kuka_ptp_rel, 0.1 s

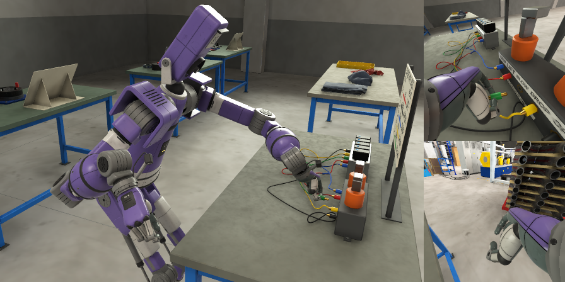R joints -9 36 68 134 54 -82 57, 314 -497 178, 43 26 -87, 51 -86 0, 10, tips 18 29 106, 18 65 108, 6 43 74, -10 40 66. L joints 99 18 -87 73 37 -95 153, 645 118 49, 43 -13 -90, -7 -99 10, 3, tips 16 -34 106, 18 -58 108, 7 -45 63, -10 -44 56. Torso joints 411. Base. Camera 738 -1187 739, -36 86 -35, 92 39 3

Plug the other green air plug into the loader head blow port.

L: PTP_REL {A1 -0.12, A2 -2.11, A3 0.38, A4 -4.50, A5 -0.01, A6 0.93, A7 -0.40}
L: GRIP(0.0)
